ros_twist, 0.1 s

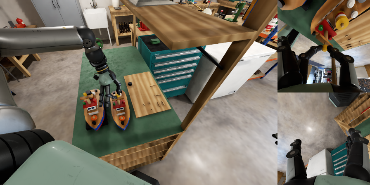R 379 -395 1180, 0 1 -100, 0 100 1, 126, tips 0 -75 145, 23 74 147, 0 74 147, -23 74 147. L 450 292 1057, -11 -37 -92, 99 -16 -6, 9, tips 0 17 144, 23 -95 135, 0 -9 146, -23 -91 139. Base. Head 22 47. Camera 128 29 1510, 63 25 -74, 37 -93 0

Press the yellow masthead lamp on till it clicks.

right_twist: {linear: {x: 0.000, y: 0.000, z: 0.000}, angular: {x: 0.00, y: 0.00, z: 0.00}}
right_gripper: {position: 0.126}
right_thumb: {thumb_x: 0.000, thumb_y: 0.000, thumb_z: 0.000}
right_index: {index_x: 0.000, index_y: 0.000, index_z: 0.000}
right_middle: {middle_x: 0.000, middle_y: 0.000, middle_z: 0.000}
right_ring: {ring_x: 0.000, ring_y: 0.000, ring_z: 0.000}
left_twist: {linear: {x: 0.003, y: -0.009, z: 0.009}, angular: {x: 0.00, y: 0.00, z: 0.00}}
left_gripper: {position: 0.000}
left_thumb: {thumb_x: 0.000, thumb_y: 0.000, thumb_z: 0.000}
left_index: {index_x: 0.000, index_y: 0.023, index_z: 0.011}
left_middle: {middle_x: 0.000, middle_y: 0.000, middle_z: 0.000}
left_ring: {ring_x: 0.000, ring_y: 0.000, ring_z: 0.000}
cmd_vel: {linear: {x: 0.000, y: 0.000}, angular: {z: 0.00}}
head: {pan: 0.00, tilt: 0.00}
